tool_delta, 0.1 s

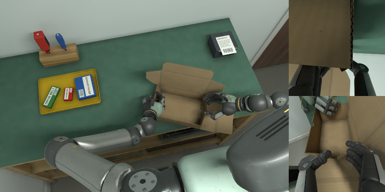R 292 1100 438, -74 65 17, 22 0 97, 40, tips 0 -24 142, 23 32 146, 0 34 146, -23 32 146. L 53 1113 494, 18 57 80, -98 3 19, 8, tips 0 14 145, 23 -16 145, 0 -12 148, -23 -6 146. Base. Camera 2004, 0 91 41, 100 0 0

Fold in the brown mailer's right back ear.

R498498501501499501520t500483503i500507501m500506501r500508501 L501501501500500500492t500493497i500500500m500506498r500504498 B500500500
